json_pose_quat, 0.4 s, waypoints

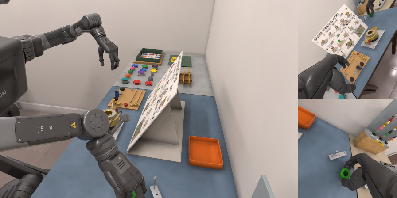R 585 -353 33, 0 0 -100, 81 -59 0, 31, tips 15 23 124, 24 69 125, 6 69 125, -10 40 60, -21 40 54. L 434 273 162, 0 0 -100, -81 58 0, 61, tips 15 -9 124, 24 -85 126, 6 -85 125, -10 -40 66, -21 -40 59. Base. Camera 619 -703 533, 2 87 -50, 100 -1 3
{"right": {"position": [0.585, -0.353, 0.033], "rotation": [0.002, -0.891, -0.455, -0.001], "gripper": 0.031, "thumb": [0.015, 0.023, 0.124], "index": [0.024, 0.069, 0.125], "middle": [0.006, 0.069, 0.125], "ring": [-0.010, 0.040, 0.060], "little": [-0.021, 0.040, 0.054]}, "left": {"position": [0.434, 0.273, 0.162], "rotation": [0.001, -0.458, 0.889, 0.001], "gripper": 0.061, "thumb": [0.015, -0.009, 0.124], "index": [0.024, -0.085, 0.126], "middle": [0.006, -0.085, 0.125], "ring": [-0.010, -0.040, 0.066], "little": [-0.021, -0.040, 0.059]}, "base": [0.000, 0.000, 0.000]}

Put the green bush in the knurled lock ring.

{"right": {"position": [0.585, -0.354, 0.036], "rotation": [0.002, -0.891, -0.454, -0.001], "gripper": 0.016, "thumb": [0.016, 0.034, 0.122], "index": [0.023, 0.063, 0.124], "middle": [0.006, 0.064, 0.123], "ring": [-0.010, 0.041, 0.057], "little": [-0.021, 0.040, 0.052]}, "left": {"little": [-0.022, -0.040, 0.059]}}
